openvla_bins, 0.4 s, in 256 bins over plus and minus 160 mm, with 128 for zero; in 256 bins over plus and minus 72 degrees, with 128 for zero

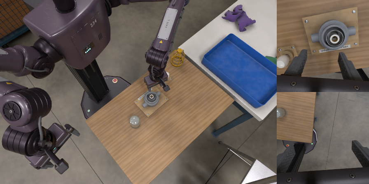R -241 182 612, 4 38 92, -60 75 -29, 110. L 91 -28 1036, 4 39 92, -91 40 -13, 60. Base. Camera 1095, -4 -39 -92

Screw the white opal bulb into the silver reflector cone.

129 127 128 128 128 128 255 167 74 154 127 124 118 138 128 128 128
